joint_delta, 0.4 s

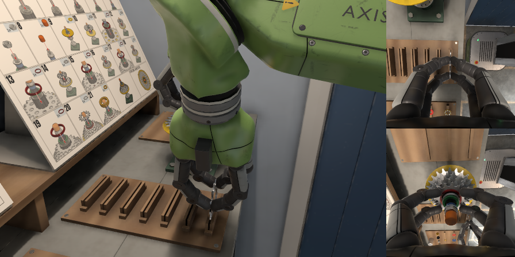R joints -16 -6 66 43 134 128 -30, 516 -72 102, 0 0 -100, -100 1 0, 30, tips 19 -23 130, 18 23 130, -18 24 130, -18 -25 130. L joints -4 -26 66 57 59 -117 45, 451 86 50, 0 -34 -94, -100 1 0, 0, tips 19 5 146, 18 -7 146, -18 -6 146, -18 5 146. Torso joints 783. Base. Camera 397 435 300, 22 -89 -41, -97 -24 2

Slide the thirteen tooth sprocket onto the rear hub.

R502494533493478534476505t500497501i500503501m500502500r500499501 L491485541503520465538500t500479487i500530481m500529481r500470481 B500500500
